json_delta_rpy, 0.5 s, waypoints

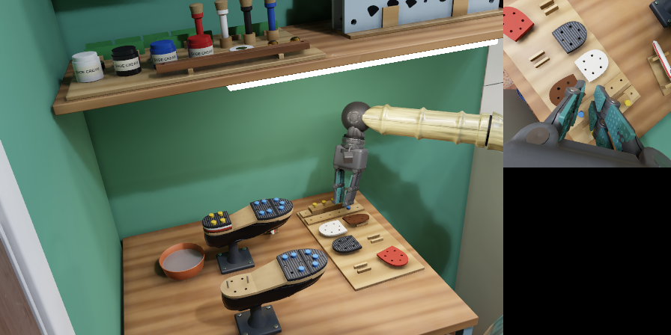R 826 -38 77, -23 30 -93, 79 62 0, 18. Base. Camera -200 464 792, 86 -20 -46, -28 -96 -10

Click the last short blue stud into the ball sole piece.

{"arm": {"position": {"x": 14.4, "y": -12.3, "z": -4.6}, "rotation": {"roll": -0.2, "pitch": -0.3, "yaw": 0.0}}, "base": {"forward": 0.2, "left": 0.0, "turn_left": 0.0}}
